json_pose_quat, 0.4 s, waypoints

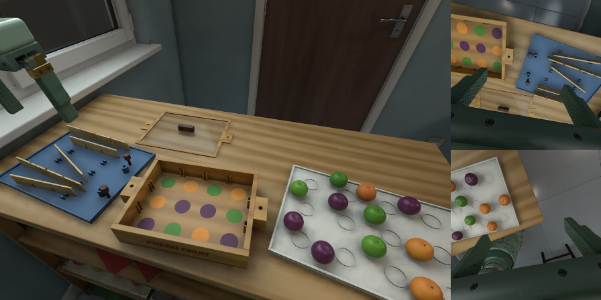R 542 -385 302, 0 0 -100, 0 -100 0, 110. L 339 432 279, 7 -4 -100, -15 99 -5, 110. Base. Head 26 41. Camera 198 37 455, 68 33 -66, 44 -90 0
{"right": {"position": [0.542, -0.385, 0.302], "rotation": [0.001, -1.000, 0.000, 0.001], "gripper": 0.110}, "left": {"position": [0.339, 0.432, 0.279], "rotation": [0.035, -0.077, 0.996, -0.025], "gripper": 0.110}, "base": [0.000, 0.000, 0.000], "head": [0.455, 0.718]}

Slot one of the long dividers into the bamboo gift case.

{"right": {"position": [0.542, -0.384, 0.303], "rotation": [0.000, -1.000, 0.000, 0.000]}, "left": {"position": [0.385, 0.539, 0.251], "rotation": [0.085, -0.329, 0.934, -0.108]}}
